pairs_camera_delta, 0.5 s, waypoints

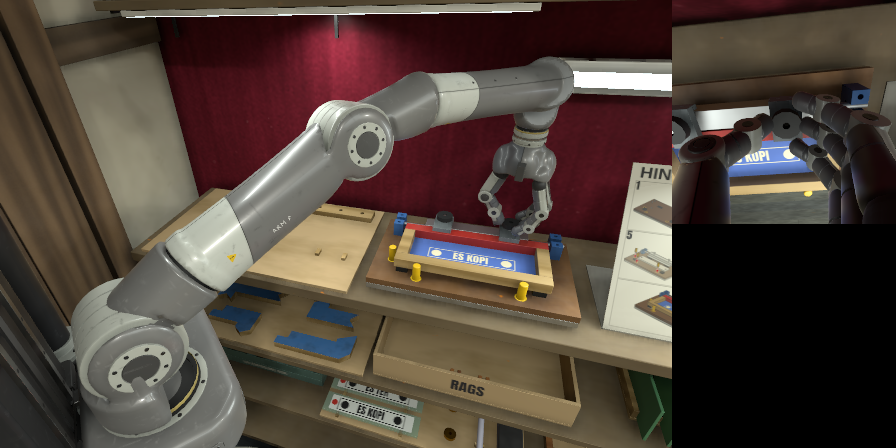R 377 -12 867, 5 83 55, 88 22 -41, 28, tips 0 -24 176, 30 17 176, 0 27 178, -30 18 176. Camera 582, -5 -84 -54

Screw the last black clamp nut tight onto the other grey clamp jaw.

position x=+2 y=+2 z=+1 rotation rx=+2.5 ry=+48.1 rz=+31.6 grip=-15 thumb thumb_x=+0 thumb_y=+8 thumb_z=-3 index index_x=+0 index_y=+0 index_z=+0 middle middle_x=+0 middle_y=-13 middle_z=-3 ring ring_x=+0 ring_y=+0 ring_z=+0
